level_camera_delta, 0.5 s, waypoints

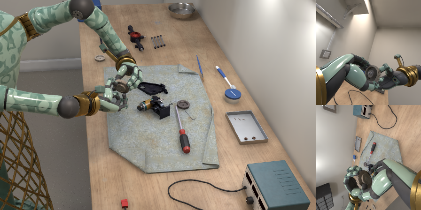R -71 648 918, 34 -19 92, 51 86 -1, 21, tips 13 16 90, 14 62 91, 5 37 62. L -66 647 921, -32 22 -92, -80 46 39, 42, tips 13 -12 104, 20 -67 105, 5 -66 105. Camera 912, 3 61 79, 100 -5 0

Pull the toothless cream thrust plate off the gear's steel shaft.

R500499502500500500493t501504500i500497500m500500500 L500501499500500500484t503458484i498522495m500521492
